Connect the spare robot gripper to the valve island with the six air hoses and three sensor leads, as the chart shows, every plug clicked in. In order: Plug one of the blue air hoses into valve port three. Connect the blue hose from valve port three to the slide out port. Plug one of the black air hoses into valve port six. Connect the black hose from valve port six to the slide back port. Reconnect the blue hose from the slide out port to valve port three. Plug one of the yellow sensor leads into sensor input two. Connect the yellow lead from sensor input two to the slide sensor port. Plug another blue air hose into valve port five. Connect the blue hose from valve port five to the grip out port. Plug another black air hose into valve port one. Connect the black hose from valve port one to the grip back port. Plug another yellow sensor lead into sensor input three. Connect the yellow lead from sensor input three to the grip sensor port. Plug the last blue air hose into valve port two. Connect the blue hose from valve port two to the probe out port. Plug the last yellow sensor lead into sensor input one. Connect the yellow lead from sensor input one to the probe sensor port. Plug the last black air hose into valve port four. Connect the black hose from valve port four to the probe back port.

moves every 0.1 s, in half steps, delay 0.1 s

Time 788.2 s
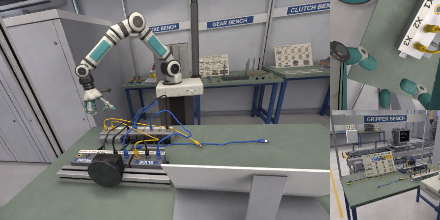C524 R392587456511599492439500421048t500468633i613463629m519526633r481526633l388463630e462471500

R538492513502486507500t500502499i499500501m499498499r501499499l499500499
R569484522504476511500t500507497i495502504m496495497r504495497l501501501
R597480528506470512500t500502500i499500500m499498500r501499500l499500499
R619480525508468513500t500502500i499500500m498497499r502497499l499500499
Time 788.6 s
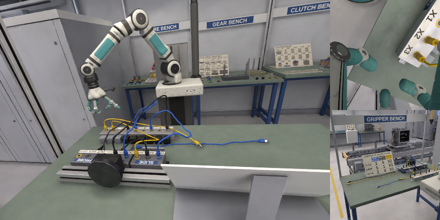C524 R402586459506600495450499413041t500472631i610464631m517523631r483523632l390464632e475464504

R630484518507468510500t500503498i497501503m497496498r503496498l501500501
R635488504505474506500t500499501i502499499m501501501r500500501l497499497
R634494491503482502500
R636498483501486498500t500498502
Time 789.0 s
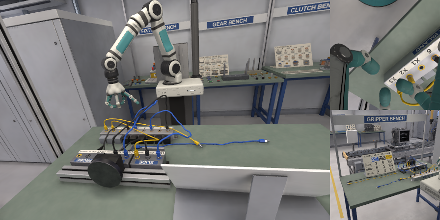C524 R430583461499600500469499405038t500473632i611464631m516522631r484521632l390465632e495457512

R635498477500488497500i501500499l496499496
R635498477500490497500
R635500477500490497500
R635500477500490497500i502500498
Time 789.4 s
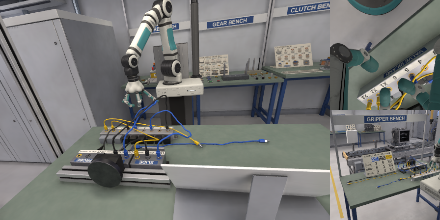C524 R459583456499600500478500402041t500471633i611464631m517523633r483523633l390464632e507455521

R637500475500490497500m499499500
R637498475500490497500
R635498477500490497500i503499497
R634498476501488496500
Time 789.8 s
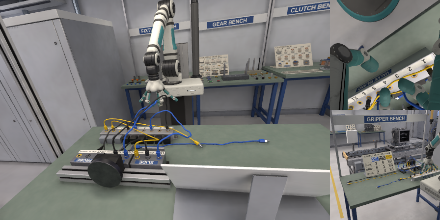C524 R489583451498600500486500401041t500471633i611464631m517523633r483523633l390464631e509455527

R635500474501488496500t500501500i502499498r500499500l498499498
R633500473501486496500i502499498l497499497
R630502471499480494500
R618504464499466494500i501500499l497499497
